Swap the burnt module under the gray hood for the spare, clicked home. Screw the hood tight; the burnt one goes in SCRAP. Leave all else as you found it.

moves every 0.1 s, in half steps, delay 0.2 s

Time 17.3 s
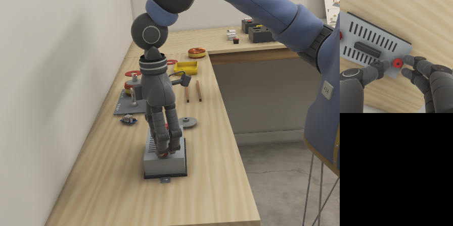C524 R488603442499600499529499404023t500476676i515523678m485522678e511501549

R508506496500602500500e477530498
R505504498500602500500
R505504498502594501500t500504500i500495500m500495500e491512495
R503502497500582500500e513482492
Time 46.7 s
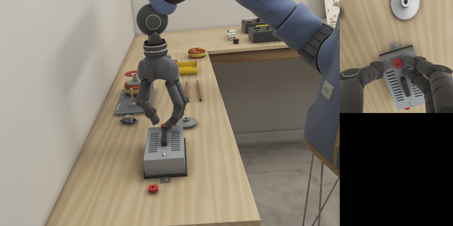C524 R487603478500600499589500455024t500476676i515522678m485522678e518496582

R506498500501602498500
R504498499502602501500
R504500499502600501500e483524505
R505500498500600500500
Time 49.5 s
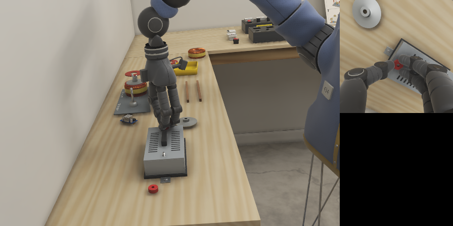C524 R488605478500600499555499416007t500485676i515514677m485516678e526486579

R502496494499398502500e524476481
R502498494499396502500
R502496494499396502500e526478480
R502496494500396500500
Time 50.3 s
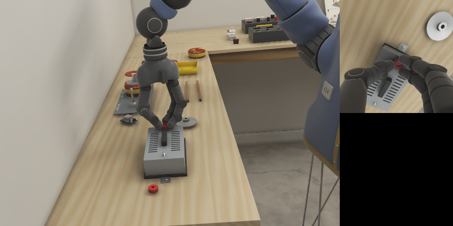C524 R487605477500600500587500549007t500485676i515513677m485516677e537476570

R505496498499394502500
R507496498499394502500t500509497i500496499m500493498e532478475
R506496500500394500500
R506496500500394500500e531480471
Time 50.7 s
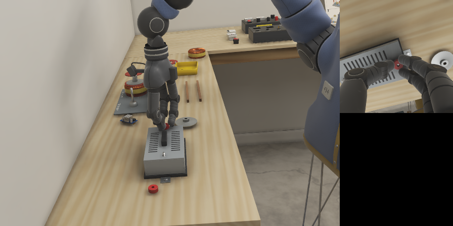C524 R488605476499600500538500592007t500485676i515513677m485516677e544470564

R506498502500394500500t500506498i500499500m500496499
R506496502500394500500t500504498i500501500m500498499
R503498503500394500500e532484469
R503498503500396500500
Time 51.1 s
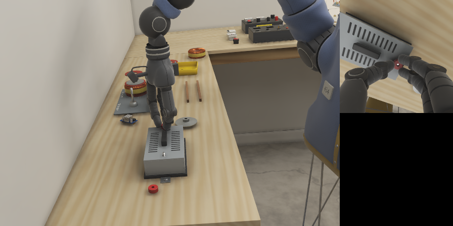C524 R489605476499600500454500589007t500484677i515513677m485515678e551466559

R503496503500398500500t500504498
R503496503500408500500t500502499m500499500e500500500
R501494503500428500500t500499500i500501500m500501500e470514532
R500494500500486500500t500497500i500502500m500503500e438532561
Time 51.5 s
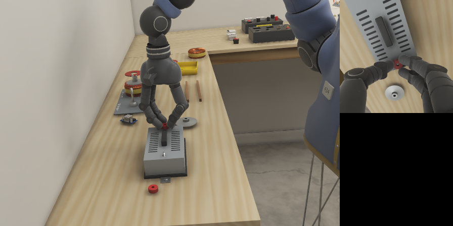C524 R489605477500600499409500542008t500484676i515514677m485515677e559462553

R501492498500542500500t500496500i500503500m500505500e432538561
R501492496500580500500t500494500i500505500m500506500e447532543
R503492492502598501500t500494501i500506501
R505494493502606501500m500503501
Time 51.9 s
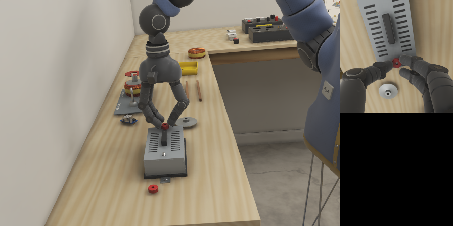C524 R489603478500600499406500535014t500481676i515516677m485518677e550467563

R502498494500606500500
R499500497500606500500i500502500e463528521
R498500499501604498500
R501498498501606498500e468526514
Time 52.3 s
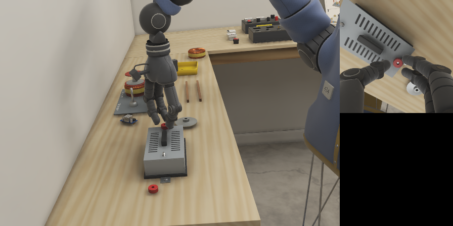C524 R489603477499600499447500585023t500476677i515521678m485522678e542472569

R501498498500606500500
R501498498502604501500
R500498500502604501500e468530514
R499498497500606500500
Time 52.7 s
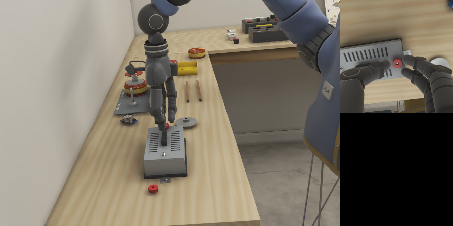C524 R488603477500600499521501598024t500476677i515522678m485522678e535477573

R500498500500604500500e469528517
R501498503501604498500
R502498501501604498500e475526512
R502500501500600500500
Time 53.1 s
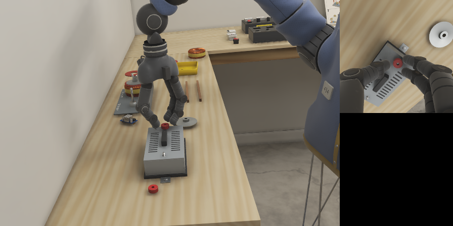C524 R487603477500600499588501548024t500476677i515522678m485522678e529483576

R504498501502600501500
R504498501502600501500e475526510
R504500499501600498500
R504498499500600500500e477524511
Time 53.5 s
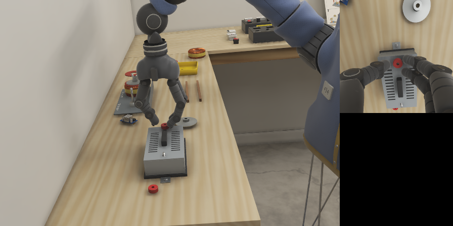C524 R487603478500600499597500476024t500476677i515522678m485522678e524489580

R504498501500600500500
R504498499502600501500e480522508
R506498500501600498500
R507498498501600498500e483524507
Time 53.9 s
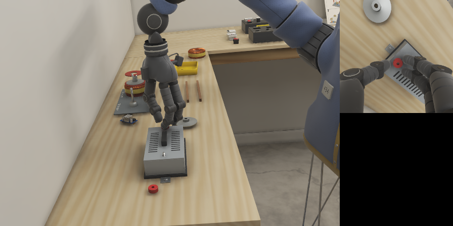C524 R488603478499600499556499417024t500476677i515522678m485522678e519494582

R505498498500602500500
R505502498502602501500e482524504
R505504498500602500500
R505506498500602500500e480526503
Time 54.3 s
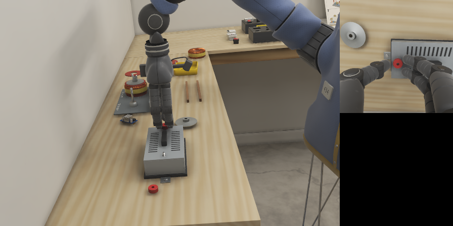C524 R488603478499600499487499401024t500476677i515522678m485522678e516498584

R505506498500598500500t500505500i500496500m500495500e485518501
R506504496501588498500t500506500i500495500e509488493
R506500496500572500500t500506500m500494500e527462488
R503498497500542500500t500506500i500495500m500494500e524468492
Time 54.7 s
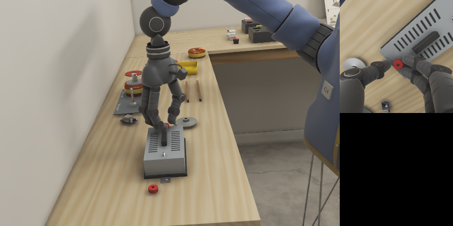C524 R488604478499600499430498429022t500477677i515522678m485521678e512503584

R503496499500516500500t500506499i500495500m500499499
Rt500501500i500495500m500499499
Rt500503498i500499499m500495498
R503500499500496500500t500507497i500497498m500492498
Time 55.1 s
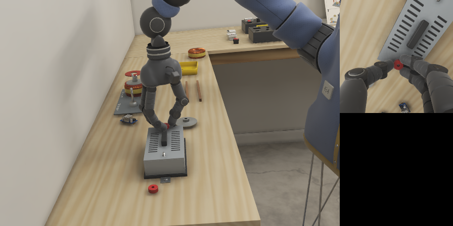C524 R489605478499600499410499457011t500483677i515516678m485518679e517497582

R502498501500472500500t500509497i500496498m500491498
R502498501499442502500m500493498
R500498500499420502500t500508497i500494498m500493498e514484496
R500498500500406500500t500509496i500493497m500492497
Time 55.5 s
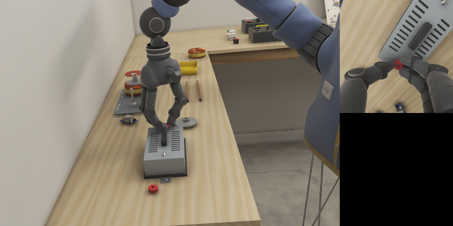C524 R489605478500600499417499445009t500484677i515516678m485516679e517496583

R500498500500402500500t500510496i500492497e518480491
R498498499500398500500m500491497
R499496497499400502500i500493498m500492497e519478490
R499498497499400502500
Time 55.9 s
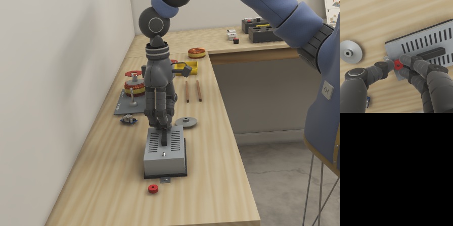C524 R488605479500600499470499405009t500485677i515516678m485516678e521492582

R501496498499400502500e519478488
R499498497500400500500
R501498496500398500500e521478482
R501496496500398500500
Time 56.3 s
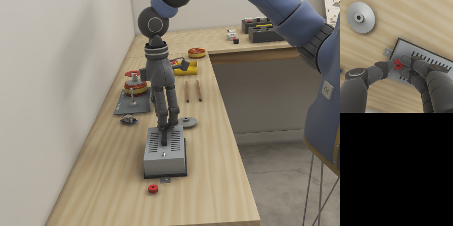C524 R488605478500600499541499409009t500485677i515516678m485516678e525487579

R501496496499398502500e523476483
R501498496499398502500
R503498497500396500500e524476479
R503496497500396500500
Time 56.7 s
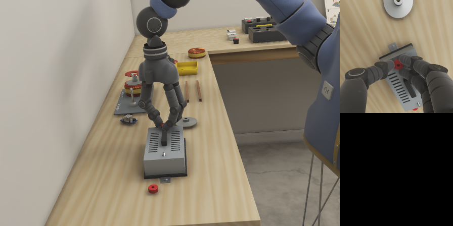C524 R487605478500600499592500460008t500485677i515515678m485516678e530482576

R504496495500394500500e527476478
R503496497500394500500
R503496497499394502500e530476475
R505496498499396502500
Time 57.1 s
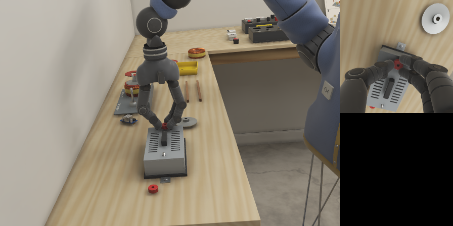C524 R487605477500600500597500525008t500484677i515515678m485516678e536477571

R505496498500394500500
R504498499500394500500e528480474
R504496499500396500500
R504496499499396502500
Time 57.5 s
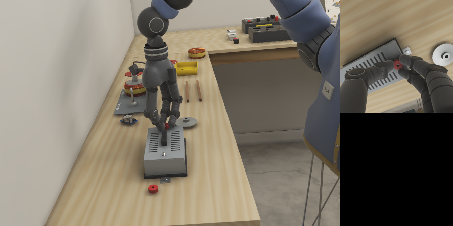C524 R488605477500600500551500586008t500484677i515515678m485515678e543472566

R504496501499394502500e531480471
R504496501500394500500
R504496501502396501500
R503496503500394500500m500494498e533482467
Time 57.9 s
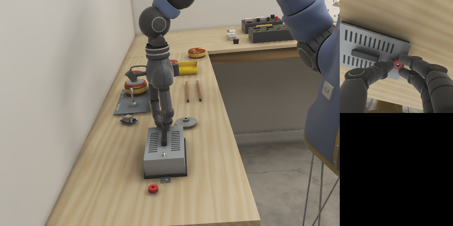C524 R489605477499600499468500595008t500484677i515515678m485515678e550467560

R503496503499394502500
R501496503499398502500t500507497i500496498m500497499e523490476
R501494503500412500500t500502500i500499500m500499500e494504506
R502494501500440500500t500499500i500501500m500501500e461520537
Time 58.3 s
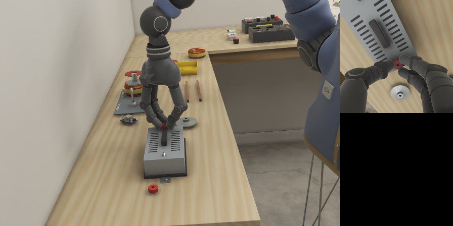C524 R489605477499600499416500555008t500484677i515515678m485515678e558462554

R500492500500498500500t500497500i500502500m500503500e435534564
R501490498500550500500t500496500i500504500m500504500e435538558
R501492496500586500500t500494500i500506500m500506500e451532538
R503494492502600501500t500495500m500505500
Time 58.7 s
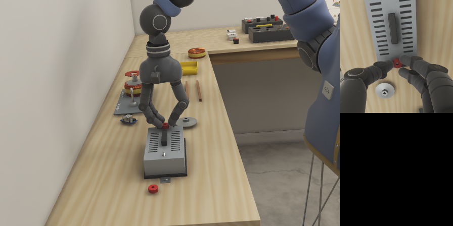C524 R489604477499600499402500518011t500482677i515516678m485516678e552465560

R503496492502604501500m500504500
R502498494500604500500i500502500
R501500498500606500500e461528520
R498498499501606498500
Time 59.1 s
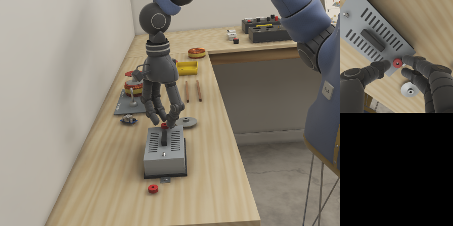C524 R489602477499600499435500576022t500477677i515521678m485522678e544471567

R499498497501606498500e466528513
R499498497500606500500
R501498498502606501500
R500498500502604501500e469526515
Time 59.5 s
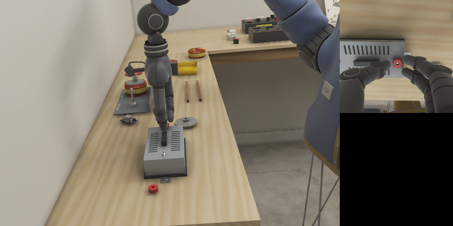C524 R488603477500600499516501599024t500476677i515522678m485523678e536476572

R500500500500606500500
R502498501500604500500e471528517
R501500503501604498500
R502498501501602498500e475526512
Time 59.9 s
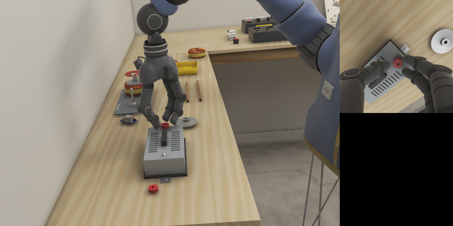C524 R487602477499600499574501568024t500476677i515522678m485523678e530482575

R502498501500602500500
R504498501502602501500
R504498501502600501500e475526510
R504500499501600498500
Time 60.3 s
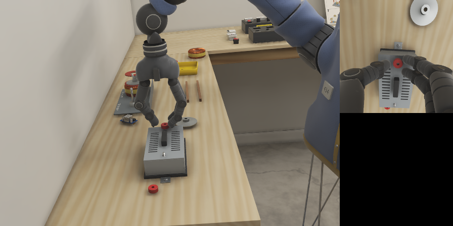C524 R487603478500600499600500499024t500476677i515522678m485523678e525487579

R504498499500600500500e480524510
R504498501500600500500
R506496500500600500500e480524508
R506498500501600498500
